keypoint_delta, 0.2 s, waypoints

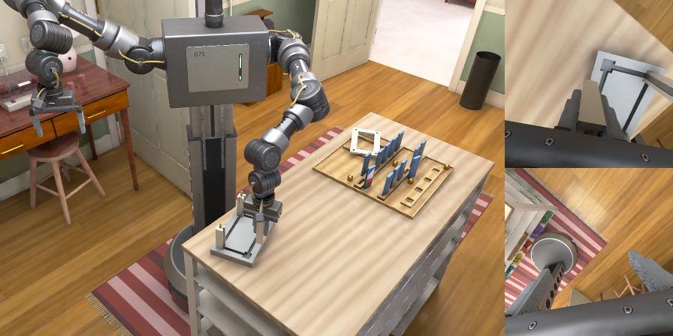R -547 746 1138, 0 100 0, -98 0 -21, 110. L 60 1019 1012, 0 100 1, -93 -1 36, 24. Base. Camera 1141, 2 61 79, 100 -3 0

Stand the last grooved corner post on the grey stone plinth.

R500500500500500500500500500 L462518483524500488480500507 B500500500
